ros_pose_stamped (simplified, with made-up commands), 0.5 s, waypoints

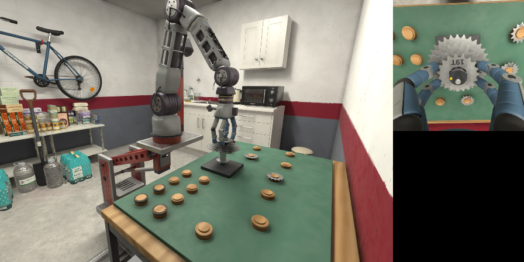R 653 -14 148, 0 0 -100, 1 100 0, 70, tips 19 -44 147, 18 42 147, -18 42 147, -18 -43 147. Camera 994 -657 359, -59 77 -24, 80 61 1
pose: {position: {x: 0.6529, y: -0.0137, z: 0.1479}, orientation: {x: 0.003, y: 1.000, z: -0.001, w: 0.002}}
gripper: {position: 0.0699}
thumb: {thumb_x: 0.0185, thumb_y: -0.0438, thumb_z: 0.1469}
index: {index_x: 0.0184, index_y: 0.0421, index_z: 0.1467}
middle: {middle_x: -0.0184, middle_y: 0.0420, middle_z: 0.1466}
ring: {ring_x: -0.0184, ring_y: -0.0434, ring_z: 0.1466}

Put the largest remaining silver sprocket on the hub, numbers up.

pose: {position: {x: 0.6527, y: -0.0137, z: 0.1431}, orientation: {x: 0.003, y: 1.000, z: -0.001, w: 0.002}}
gripper: {position: 0.0670}
thumb: {thumb_x: 0.0185, thumb_y: -0.0424, thumb_z: 0.1469}
index: {index_x: 0.0184, index_y: 0.0411, index_z: 0.1467}
middle: {middle_x: -0.0184, middle_y: 0.0410, middle_z: 0.1466}
ring: {ring_x: -0.0184, ring_y: -0.0413, ring_z: 0.1467}
